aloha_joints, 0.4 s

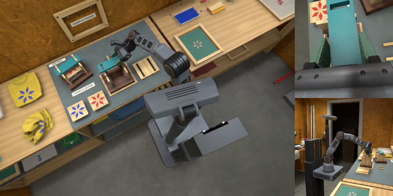R joints -17 22 94 -119 -67 -106, 494 290 214, -8 82 -57, 100 10 0, 55. Torso joints 472. Base. Camera -147 311 1168, 33 -10 -94, -39 -92 -3
[-0.294, 0.379, 1.638, -2.074, -1.168, -1.852, 0.59, 0.472, 0.000, 0.000, 0.000]

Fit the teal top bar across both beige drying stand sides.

[-0.314, 0.333, 1.745, -2.047, -1.128, -1.901, 0.45, 0.472, 0.000, 0.000, 0.000]
